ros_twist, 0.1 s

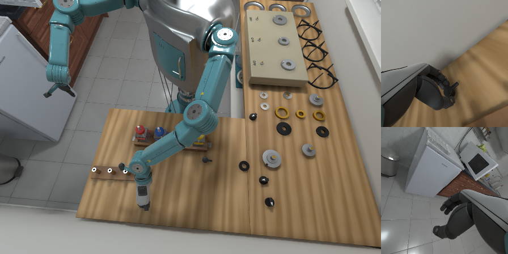R 574 -274 127, 0 0 -100, 0 -100 0, 42, tips 15 18 124, 24 75 125, 7 75 125. L 647 357 24, -1 0 -100, -68 -73 1, 29, tips 15 -24 124, 24 -68 125, 7 -69 125. Base. Camera 570 541 893, -32 -29 -90, -68 73 1

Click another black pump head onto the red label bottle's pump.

right_twist: {linear: {x: 0.000, y: 0.000, z: 0.000}, angular: {x: 0.00, y: 0.00, z: 0.00}}
right_gripper: {position: 0.041}
right_thumb: {thumb_x: 0.000, thumb_y: 0.000, thumb_z: 0.000}
right_index: {index_x: 0.000, index_y: 0.000, index_z: 0.000}
right_middle: {middle_x: 0.000, middle_y: 0.000, middle_z: 0.000}
left_twist: {linear: {x: 0.000, y: 0.000, z: -0.007}, angular: {x: 0.00, y: 0.00, z: 0.00}}
left_gripper: {position: 0.007}
left_thumb: {thumb_x: 0.000, thumb_y: 0.000, thumb_z: 0.000}
left_index: {index_x: 0.000, index_y: -0.013, index_z: -0.003}
left_middle: {middle_x: 0.000, middle_y: -0.017, middle_z: -0.004}
cmd_vel: {linear: {x: 0.000, y: 0.000}, angular: {z: 0.00}}
